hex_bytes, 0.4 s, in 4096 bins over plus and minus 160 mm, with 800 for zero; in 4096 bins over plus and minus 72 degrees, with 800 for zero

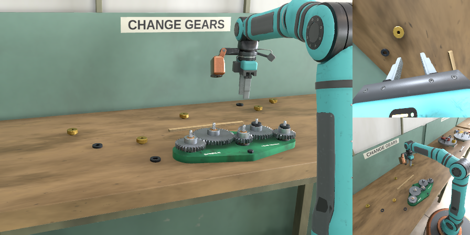R 249 338 1364, 0 100 -1, 10 0 -100, 48. Base. Camera 408, 1 30 95, 100 -2 0

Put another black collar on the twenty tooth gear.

8B05248EF8058086F5917800800800
